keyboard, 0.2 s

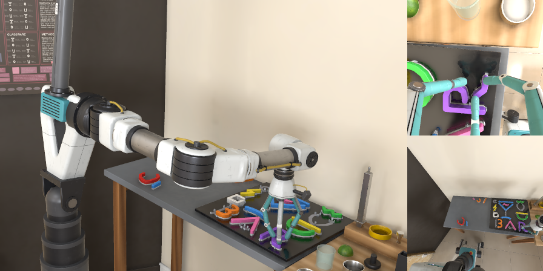R 270 791 1380, 4 100 1, -96 4 -29, 34, tips 0 -24 199, 22 11 198, -19 11 198. Base. Camera 833, 2 32 95, 100 -5 0

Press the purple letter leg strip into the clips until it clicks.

> z3 index -1 2 1 middle -1 1 1
